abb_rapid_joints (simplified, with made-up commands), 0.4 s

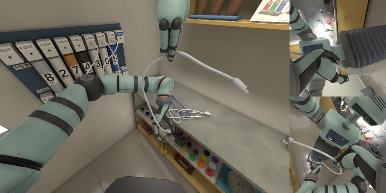R joints 139 44 -90 79 -69 133 41, 309 -37 1431, 25 -14 -96, -91 31 -28, 0, tips 10 39 105, 14 44 106, 5 38 53. L joints 93 19 -84 76 -69 122 -30, 283 -71 1137, -56 -52 -65, 71 -70 -5, 50, tips 13 -8 105, 18 -70 105, 3 -70 106. Torso joints 363. Base. Head 4 40. Camera 92 5 1502, 74 5 -67, 7 -100 0
T_ROB_R: MoveAbsJ [139.4,43.9,-90.1,78.6,-69.3,133.5,41.0], v10, fine, tool0;
T_ROB_R: g_MoveTo 0.0;
T_ROB_R: Set_thumb [10.3,39.0,104.6];
T_ROB_R: Set_index [13.9,44.5,105.8];
T_ROB_R: Set_middle [5.4,38.5,52.7];
T_ROB_L: MoveAbsJ [93.0,19.1,-84.1,76.3,-69.3,121.8,-29.5], v10, fine, tool0;
T_ROB_L: g_MoveTo 49.8;
T_ROB_L: Set_thumb [12.8,-7.7,104.7];
T_ROB_L: Set_index [18.0,-70.2,105.4];
T_ROB_L: Set_middle [3.1,-70.0,105.5];
Set_torso [363.0];
Set_base [0.0,0.0,0.0];
Set_head [3.9,40.1];

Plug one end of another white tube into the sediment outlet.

T_ROB_R: Set_thumb [16.7,68.2,89.6];
T_ROB_R: Set_index [19.9,15.2,89.8];
T_ROB_R: Set_middle [5.4,37.8,52.7];
T_ROB_L: MoveAbsJ [95.2,22.5,-86.1,73.7,-71.8,129.3,-37.7], v150, fine, tool0;
T_ROB_L: Set_thumb [12.9,-8.0,104.7];
T_ROB_L: Set_index [17.9,-69.8,106.1];
T_ROB_L: Set_middle [3.2,-70.0,105.3];
Set_base [0.0,0.1,0.0];
Set_head [3.8,40.1];
